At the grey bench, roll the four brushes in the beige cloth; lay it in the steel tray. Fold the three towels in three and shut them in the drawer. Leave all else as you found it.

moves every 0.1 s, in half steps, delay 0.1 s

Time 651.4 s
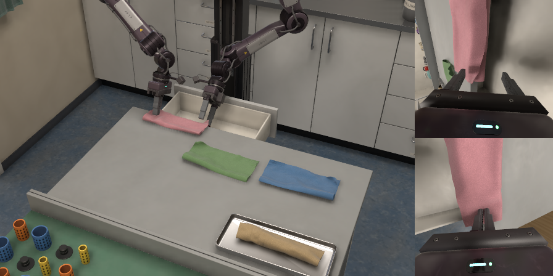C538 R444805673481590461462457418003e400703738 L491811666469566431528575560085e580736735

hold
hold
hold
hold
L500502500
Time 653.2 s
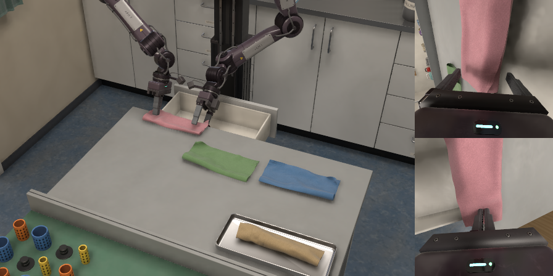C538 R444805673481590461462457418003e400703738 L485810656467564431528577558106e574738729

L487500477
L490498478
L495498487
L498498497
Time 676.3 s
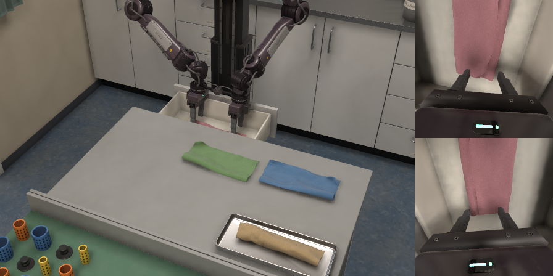C538 R482832702493598484459482411065e426733756 L523832683493598484541517589065e583733747

R488440486493500504500 L488440486490500503500
R484436484491502505489 L487436484491500505475e515490510
R483432482490500506500 L482432480490500506500e514492508
R479430479488500507491 L479430479489500504491e513494499
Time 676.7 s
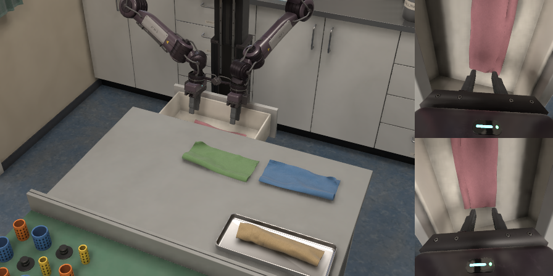C538 R480818698489597478459475412036e421731758 L520818679489597478540525588036e587730748

R476434477487500505500 L477434476489500504500
R473438472489500504492 L475438471490500506492
R469446465491500505500 L469446465490500506500
R464454460493500504492 L466452459490500503493
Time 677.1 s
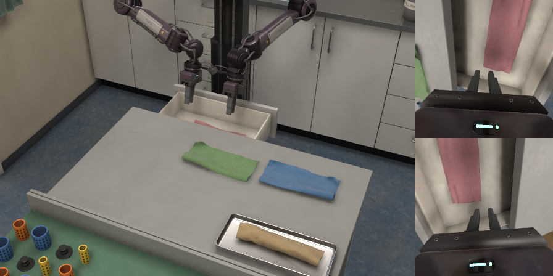C538 R474804692486594469460466415019e415729760 L515804673486594470539533586019e589729747

R459460452493500504500 L461458451492500502500
R454462446493500504496 L455462440493500504495
R445468439493500504500 L448468435493500504500
R445474439493500504500 L449472437493500504500
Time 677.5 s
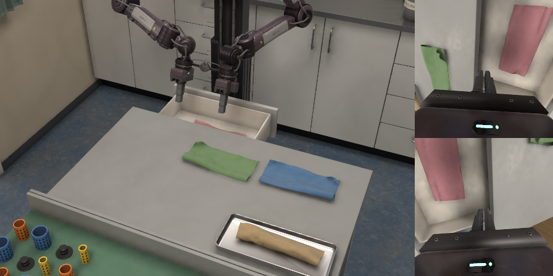C538 R465796681483592464461461417004e413727760 L506796661483592464538539584004e585733740

R467484461 L469482460
R490494490
L502498503
hold
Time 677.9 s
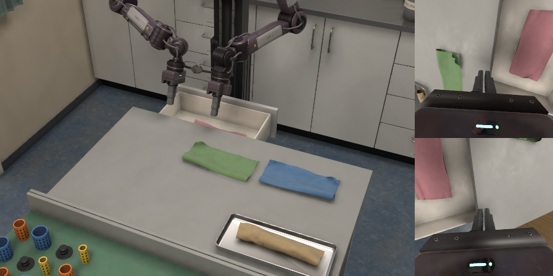C538 R458793673482591462462458417004e412726758 L500793654482591462538541583004e579736734

R501498502
hold
L499500498
hold
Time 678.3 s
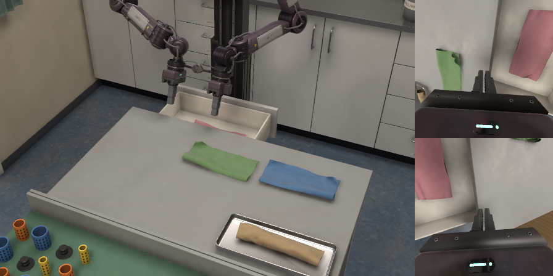C538 R458793673482591462462458418004e412726758 L500793654482591462538542583004e579736734

L501500502
hold
hold
hold
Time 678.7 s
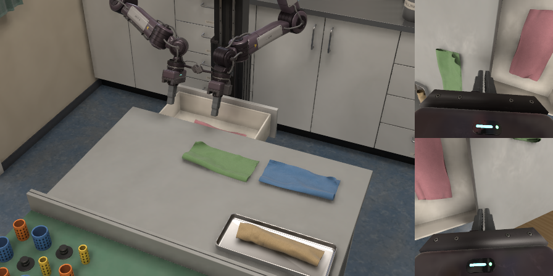C538 R459793673482591462462458418004e412726758 L500793654482591462538542583004e579736734

B500503500
B500512500
B500525500
R509498500498500501500 B500537500
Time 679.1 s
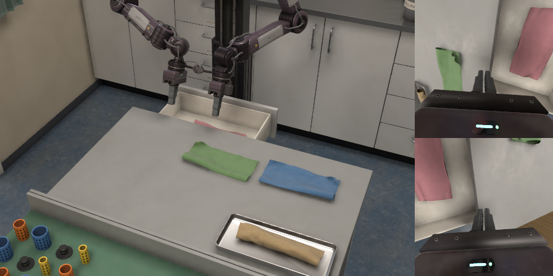C538 R460793673483591462462458418004e413726757 L502793653483591462538542582004e580736733

R512498498 B500547500
B500553500
B500555500
B500554500
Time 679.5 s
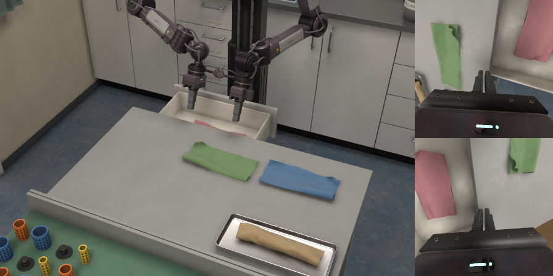C538 R481793663482591461462457418004e430725748 L523793644482591462538542583004e598736725

B500549500
B500541500
B500532501
B500520501
